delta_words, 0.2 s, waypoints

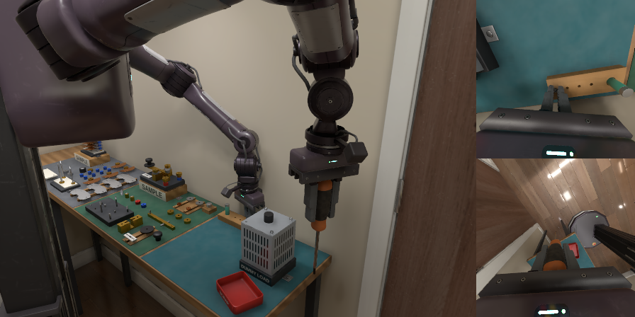R 143 314 549, 0 100 0, -94 0 -34, 29. L 34 614 1015, 6 100 4, -54 0 84, 8. Base. Camera 647, 0 36 93, 100 1 0

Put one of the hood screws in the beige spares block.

R right 0 close 29 L away 1 open 15 B500500500
